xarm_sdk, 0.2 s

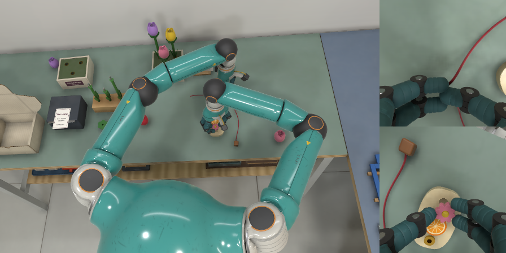R 459 -25 800, 0 0 -100, -62 78 0, 17, tips 0 -16 145, 12 18 147, -12 18 147. L 623 -26 790, 0 0 -100, -98 22 0, 0, tips 0 5 130, 12 -2 131, -12 -2 131. Base. Camera -85 -172 1908, 42 19 -89, 26 -96 -9
right.set_servo_cartesian([458.9, -24.9, 799.8, -179.9, 0.2, -141.4])
right.set_gripper_position(116)
right.move_thumb(0.0, -16.4, 145.5)
right.move_index(11.5, 17.6, 146.5)
right.move_middle(-11.5, 18.2, 146.9)
left.set_servo_cartesian([622.5, -25.6, 790.4, 180.0, -0.2, -102.5])
left.set_gripper_position(0)
left.move_thumb(0.0, 5.4, 130.0)
left.move_index(11.5, -2.2, 130.8)
left.move_middle(-11.5, -2.0, 130.7)
base.move(0.0, 0.0, 0.0)

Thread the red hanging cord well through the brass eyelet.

right.set_servo_cartesian([459.1, -24.8, 799.6, -179.9, 0.1, -141.4])
right.set_gripper_position(17)
right.move_thumb(0.0, -12.4, 144.4)
right.move_index(11.5, 14.9, 146.1)
right.move_middle(-11.5, 14.1, 145.8)
left.set_gripper_position(1)
left.move_thumb(0.0, 2.2, 128.2)
left.move_index(11.5, 0.4, 129.1)
left.move_middle(-11.5, 0.7, 128.9)
